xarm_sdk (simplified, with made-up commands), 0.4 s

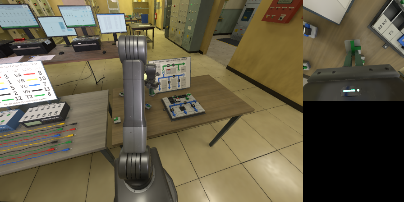R 586 -217 899, 0 0 -100, -78 -63 0, 9. Base. Head -16 43. Camera -88 -24 1469, 70 -20 -69, -28 -96 0
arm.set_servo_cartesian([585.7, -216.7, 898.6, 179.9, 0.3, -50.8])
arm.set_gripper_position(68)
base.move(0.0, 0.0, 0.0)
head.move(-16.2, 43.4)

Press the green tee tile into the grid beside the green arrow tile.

arm.set_servo_cartesian([566.6, -345.4, 898.6, 179.5, 0.0, -68.0])
arm.set_gripper_position(0)
base.move(0.2, 0.0, 0.0)
